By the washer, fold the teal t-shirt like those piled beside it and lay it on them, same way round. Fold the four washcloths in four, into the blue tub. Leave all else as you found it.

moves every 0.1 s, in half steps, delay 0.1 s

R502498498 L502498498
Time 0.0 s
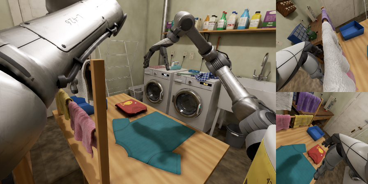C520 R525528421500600500413500550104t509490633i525612635m507613635r489613631e615524436 L448531339500600500587500451104t509510633i525388635m507387635r489387631e477525249

R502494498 L502494498
R502486498e496488500 L502486498e498490502
R500474496e496476500 L502474496e498476502
R500462496e496464500 L502462496e498466502
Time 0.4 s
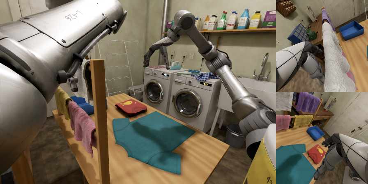C520 R525526421500600500413500550104t509490633i525612635m507613635r489613631e615523436 L448529339500600500587500450104t509510633i525388635m507387635r489387631e477524249

R502452496e494458500 L500452496e500460504
R502442498e492454498 L500444498e502454508
R502448498e492456498 L502448498e500456506
R502456498e496458500 L502456498e498460504
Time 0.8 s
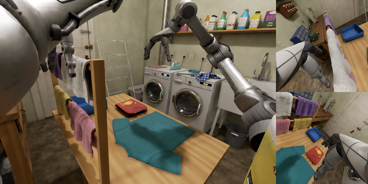C520 R525515421500600500413500550104t509490633i525612635m507613635r489613631e614511436 L448517339500600500587500450104t509510633i525388635m507387635r489387631e477512249

R500460498e496460502 L500460498e498462502
R500458496e496458500 L500458498e498460502
R502456496e496458500 L502456496e498460502
R502454496e496458500 L502456496e498460502
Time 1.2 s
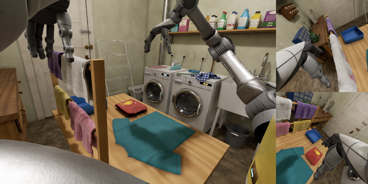C520 R525506421500600500413500550104t509490633i525612635m507613635r489613631e614502436 L448508339500600500587500450104t509510633i525388635m506387635r489387631e477503249

R502456498e496458500 L502456498e498460504
R502454498e496458500 L502454498e500458504
R502456498e496460500 L502456498e498460504
R502456496e494458500 L502456496e498460504
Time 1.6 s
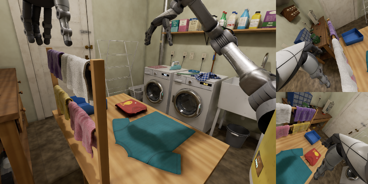C520 R525496421500600500413500550104t509490633i525612635m507613635r489613631e614493436 L448499339500600500587500451104t509510633i525388635m506387635r489387631e477494249

R500456496e496458500 L502456496e498460504
R500456498e496458500 L502456496e500460504
R502460498e496462502 L502462498e498462502
R502470498e500466504 L500472498e496466498
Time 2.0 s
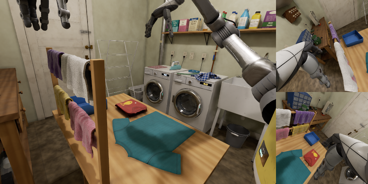C520 R525488421500600500413500550104t509490633i525612635m507613635r489613631e615484436 L448490339500600500587500451104t509510633i525388635m507387635r489387631e477485249

R502484496e500478504 L500484498e496482500
hold
hold
hold
